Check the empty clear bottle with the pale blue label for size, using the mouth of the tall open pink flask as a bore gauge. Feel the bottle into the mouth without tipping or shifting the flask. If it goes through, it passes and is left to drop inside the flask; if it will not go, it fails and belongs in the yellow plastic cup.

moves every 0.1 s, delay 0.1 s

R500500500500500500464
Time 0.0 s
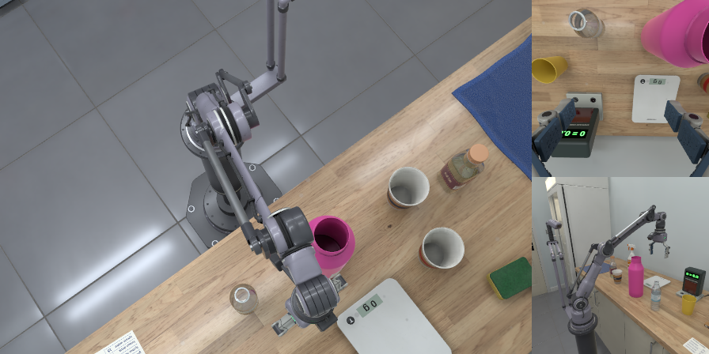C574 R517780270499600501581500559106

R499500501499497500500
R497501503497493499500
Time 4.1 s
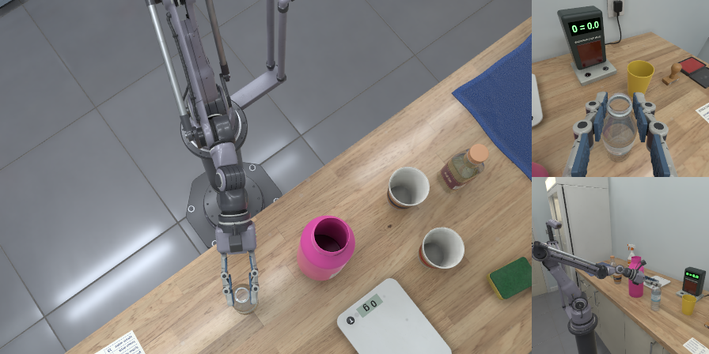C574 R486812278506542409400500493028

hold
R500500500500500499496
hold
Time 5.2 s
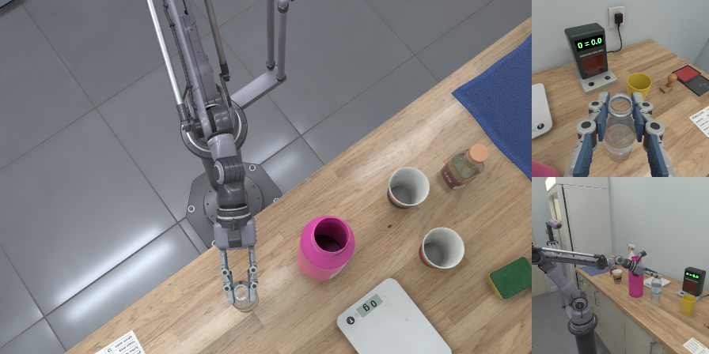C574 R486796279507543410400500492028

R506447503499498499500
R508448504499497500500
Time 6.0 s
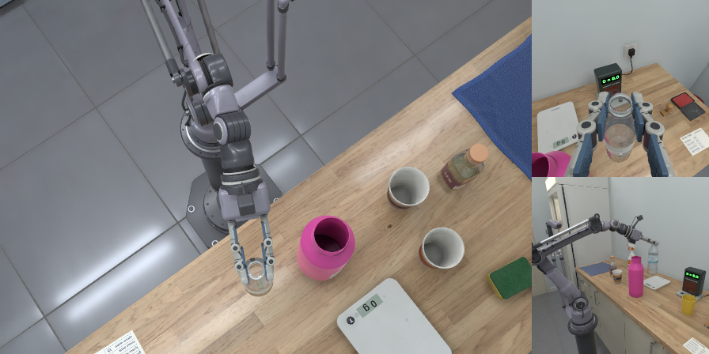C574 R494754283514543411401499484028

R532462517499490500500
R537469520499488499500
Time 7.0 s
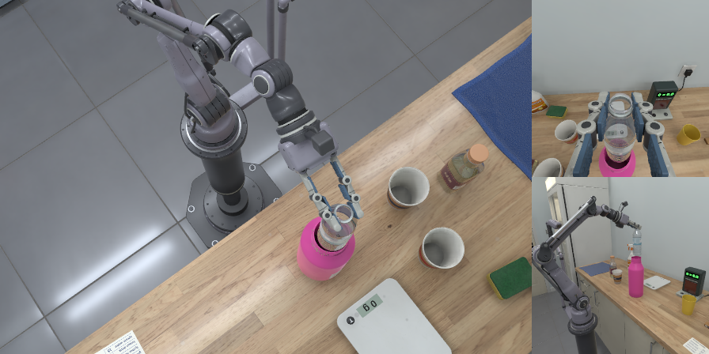C574 R530735303546541421414499449028

R501501501
hold
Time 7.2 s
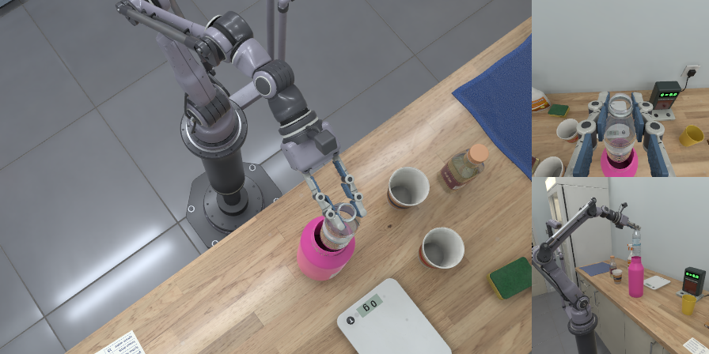C574 R531736303547541422414499448028

hold
hold
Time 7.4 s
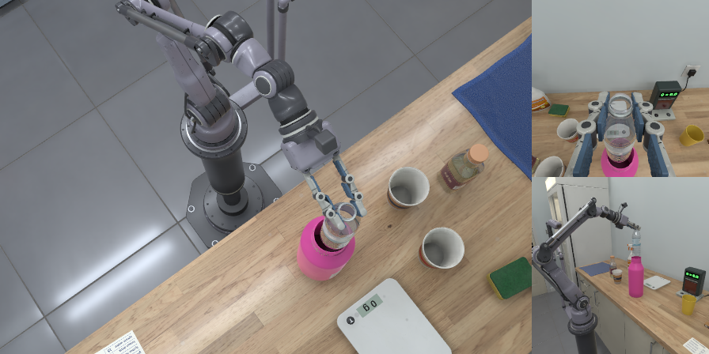C574 R531736304547541422414499448028

R498502500
R497503501
R497504501
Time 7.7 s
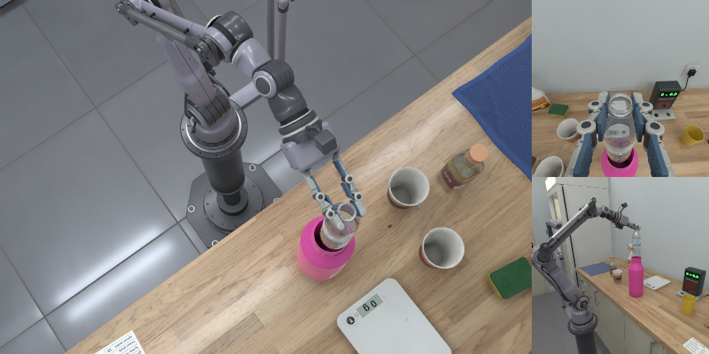C574 R530736304547541422414499448028

R497504501
R498504501
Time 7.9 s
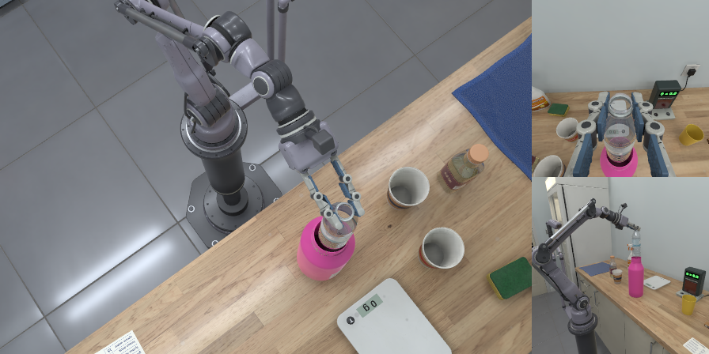C574 R530737304547541422414499448028

R499504500
R500504500
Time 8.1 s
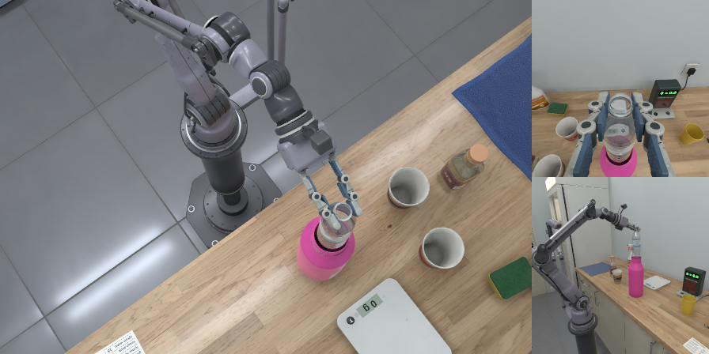C574 R529738304547541422414499448028

R500504500
R500503500
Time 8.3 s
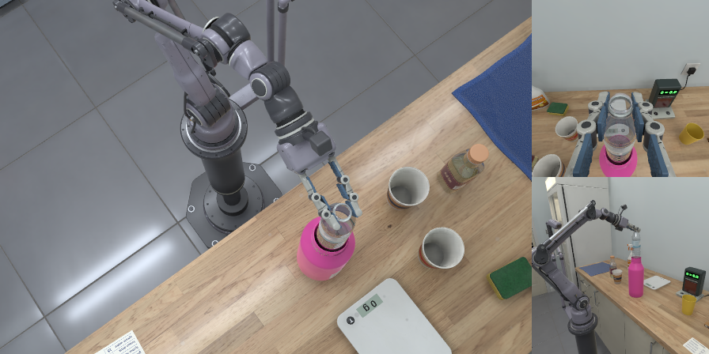C574 R529739304547541422414499448028

R500503500
R500504500
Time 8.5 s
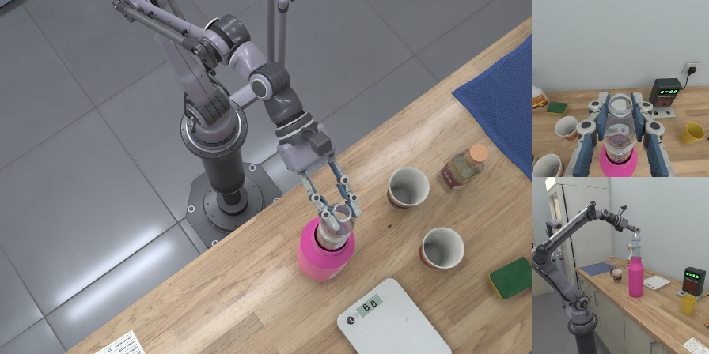C574 R529740304547541422414499448028

R500504500
R500505500
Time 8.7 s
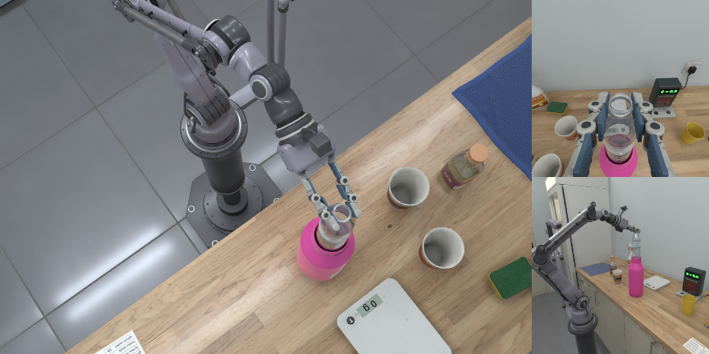C574 R529741304547541422414499448028

R499505500
R499505500
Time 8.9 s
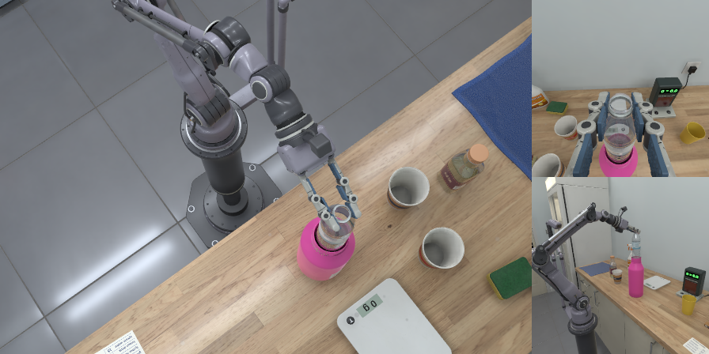C574 R529742304547541422414499448028

R500505500
hold
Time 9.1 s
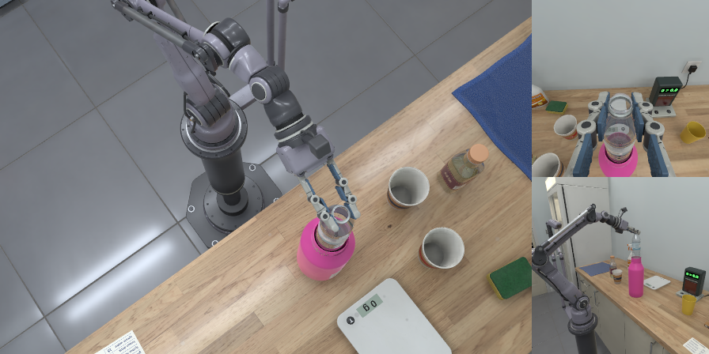C574 R529743304547541422414499448028

R500501500
hold
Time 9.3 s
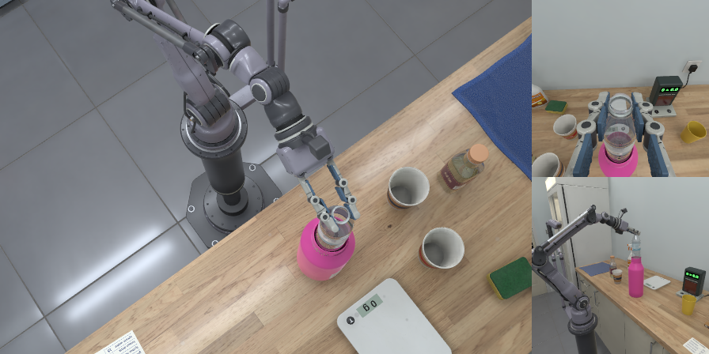C574 R529743304547541422414499448028

hold
R500503500
R500507500
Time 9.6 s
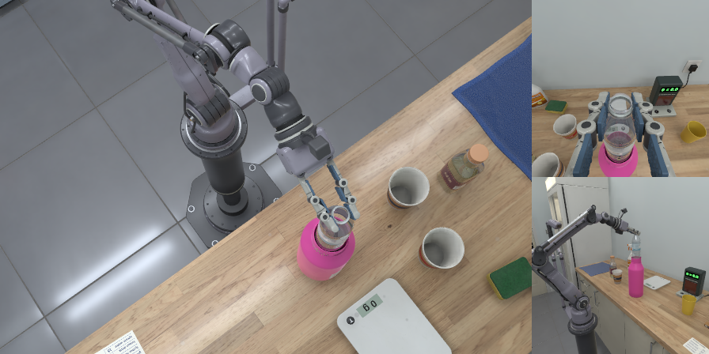C574 R529744304547541422414499448028

R500514500
R500520500
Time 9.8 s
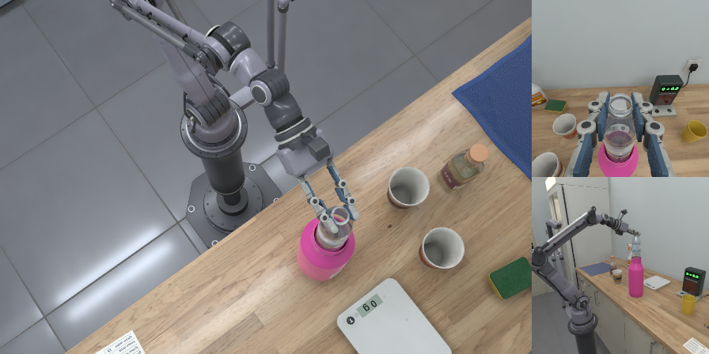C574 R529746304547541422414499448028

R500526500
R500531500
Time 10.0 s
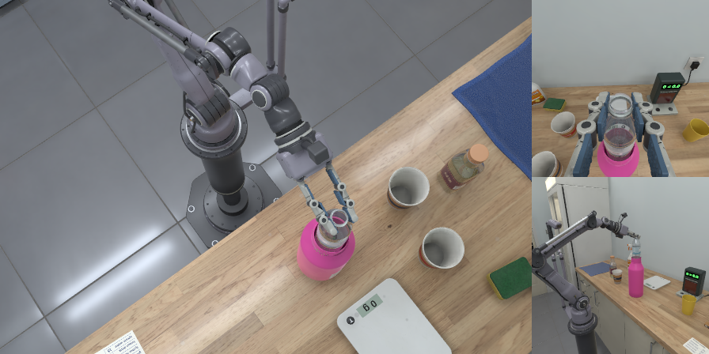C574 R529749304547541422414499448028

R500533500
R500533500
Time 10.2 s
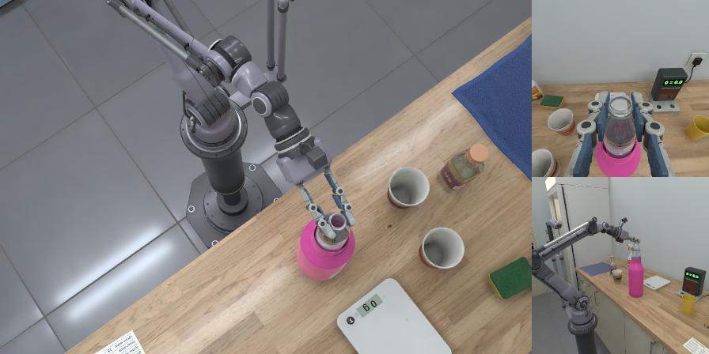C574 R529758304547541422414499448028

R500532500
R500530500
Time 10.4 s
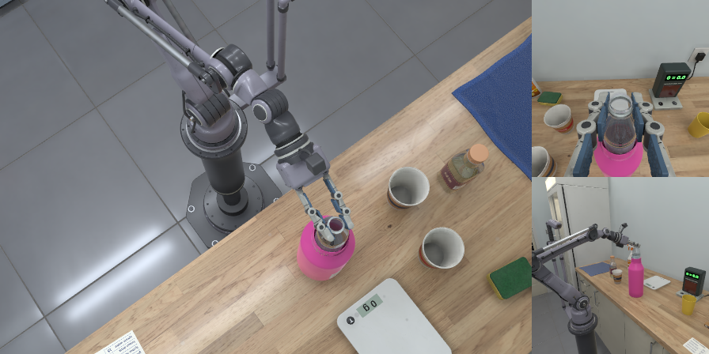C574 R529765304547541422414499448028

R499526501
R499521500
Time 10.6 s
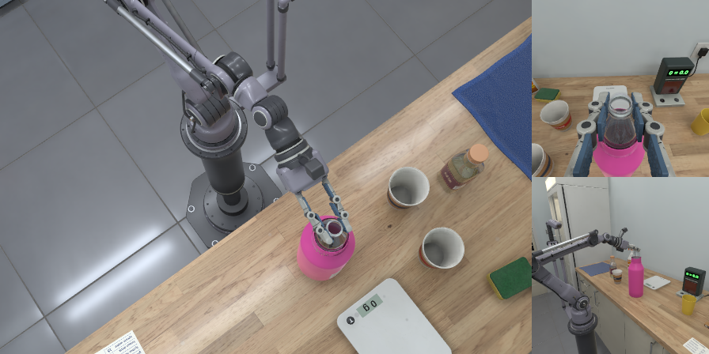C574 R529772304547541422414499448028

R500514500
R500508500
